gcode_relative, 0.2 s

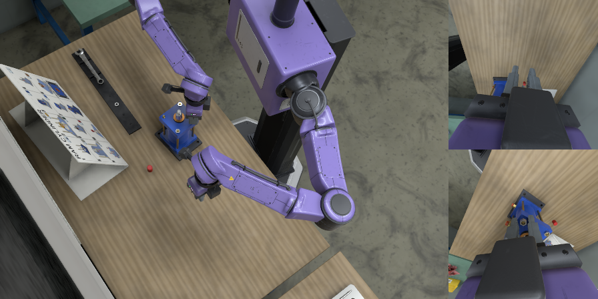R 320 46 176, 0 0 -100, 46 89 0, 22. L 402 320 261, 0 0 -100, 98 17 0, 22. Base. Camera 667 755 1688, -24 -34 -91, -91 40 9

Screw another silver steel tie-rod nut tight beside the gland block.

T1 G91 G1 X-0.4 Y-0.3 Z-0.6 A0.0 B-0.1 C23.6 S22.1
